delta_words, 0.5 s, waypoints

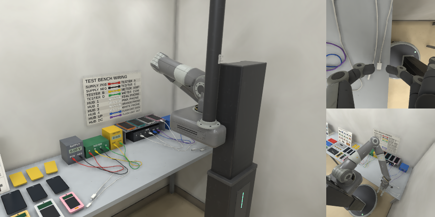R 289 672 1397, 1 100 -2, 63 -3 -78, 26, tips 0 -26 158, 30 125 157, 0 23 160, -30 123 159. Base. Camera 721, 0 30 96, 100 -1 0

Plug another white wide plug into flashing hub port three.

R left 1 down 44 tipaway 0 close 7t500504501i500500500m500497500r500502498 B500500500
